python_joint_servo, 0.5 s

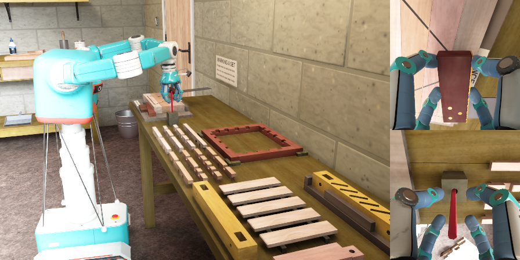R joints 93 63 -71 102 -83 93 6, 489 -239 119, 6 -4 -100, -59 -80 -1, 42, tips 0 -27 123, 27 0 123, 0 28 123, -27 0 123. L joints 101 39 -79 80 -77 89 128, 516 101 99, -3 0 -100, 40 92 -1, 50, tips 0 32 122, 33 0 122, 0 -32 122, -32 0 122. Torso joints 320. Base. Camera 319 -1863 508, 16 94 -31, 99 -17 -2
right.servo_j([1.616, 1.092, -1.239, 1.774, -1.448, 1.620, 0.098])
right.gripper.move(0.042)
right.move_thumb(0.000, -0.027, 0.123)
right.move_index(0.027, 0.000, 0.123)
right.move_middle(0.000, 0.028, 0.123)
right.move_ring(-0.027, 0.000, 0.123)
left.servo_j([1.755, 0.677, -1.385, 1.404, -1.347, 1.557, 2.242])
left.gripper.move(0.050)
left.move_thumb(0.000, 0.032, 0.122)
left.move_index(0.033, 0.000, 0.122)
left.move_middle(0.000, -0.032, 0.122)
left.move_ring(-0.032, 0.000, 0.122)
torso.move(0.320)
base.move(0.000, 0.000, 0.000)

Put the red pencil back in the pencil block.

right.servo_j([1.731, 1.091, -1.182, 1.685, -1.355, 1.753, 0.061])
right.gripper.move(0.043)
right.move_thumb(0.000, -0.028, 0.123)
right.move_index(0.028, 0.000, 0.123)
right.move_ring(-0.028, 0.000, 0.123)
left.servo_j([1.754, 0.674, -1.389, 1.343, -1.352, 1.563, 2.209])
left.gripper.move(0.035)
left.move_thumb(0.000, 0.004, 0.108)
left.move_index(-0.008, 0.003, 0.097)
left.move_middle(0.004, 0.007, 0.100)
left.move_ring(0.007, 0.003, 0.099)
